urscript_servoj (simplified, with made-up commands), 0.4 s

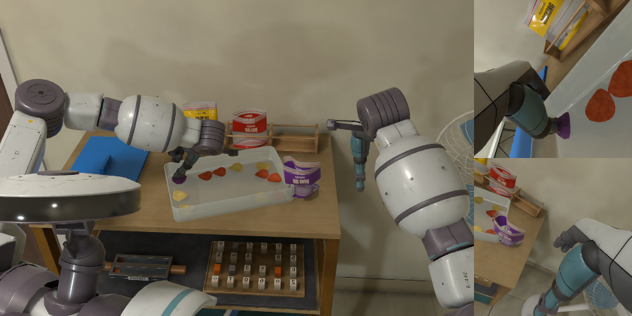R joints 116 67 -52 107 -102 85 -155, 741 -373 227, 0 0 -100, 98 20 0, 119, tips 21 -14 152, 30 130 154, 6 130 155. L joints 143 25 -119 94 66 -105 97, 813 199 31, -20 44 -87, -75 -64 -15, 12, tips 21 -35 153, 23 -81 155, 9 -54 92. Torso joints 284. Camera -256 -485 947, 75 33 -58, 38 -93 -4
right: servoj([2.0247, 1.1630, -0.9089, 1.8707, -1.7828, 1.4918, -2.7044])
right: rq_move(0)
right: set_thumb([0.021, -0.014, 0.152])
right: set_index([0.030, 0.130, 0.154])
right: set_middle([0.006, 0.130, 0.155])
left: servoj([2.5035, 0.4409, -2.0724, 1.6361, 1.1589, -1.8342, 1.6937])
left: rq_move(229)
left: set_thumb([0.021, -0.035, 0.153])
left: set_index([0.023, -0.081, 0.155])
left: set_middle([0.009, -0.054, 0.092])
set_torso([0.284])

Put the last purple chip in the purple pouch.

right: servoj([2.0219, 1.1622, -0.9105, 1.8693, -1.7843, 1.4892, -2.7049])
left: servoj([2.5373, 0.4440, -2.0640, 1.6377, 1.1791, -1.8472, 1.6706])
left: rq_move(228)
left: set_thumb([0.022, -0.034, 0.153])
left: set_middle([0.009, -0.055, 0.092])
set_torso([0.285])
